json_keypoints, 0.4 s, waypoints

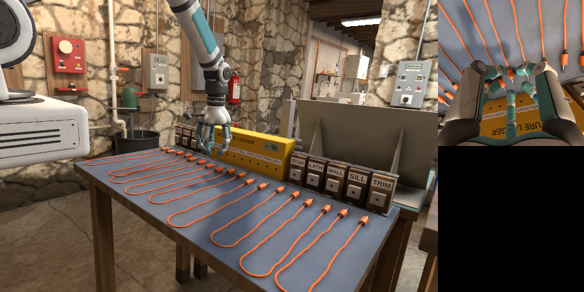R 637 71 845, 0 0 -100, 96 27 0, 44, tips 0 -30 147, 28 -9 147, 17 24 147, -17 24 147, -29 -9 147. Base. Camera 4 -519 1074, 72 65 -24, 68 -74 6
{"arm": {"points": [636.8, 71.3, 964.8, 606.0, 62.1, 844.9, 667.1, 79.5, 844.7], "thumb": [0.0, -30.0, 146.5], "index": [27.9, -9.3, 146.8], "middle": [17.4, 24.0, 146.7], "ring": [-17.4, 24.0, 146.7], "little": [-28.5, -9.2, 146.8]}, "base": [0.0, 0.0, 0.000]}

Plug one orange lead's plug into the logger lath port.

{"arm": {"points": [661.3, 102.5, 957.5, 629.6, 96.4, 837.6, 692.4, 108.4, 837.5], "index": [28.2, -9.5, 146.9], "middle": [17.5, 24.5, 146.9], "ring": [-17.5, 24.5, 146.9], "little": [-28.9, -9.4, 146.9]}}
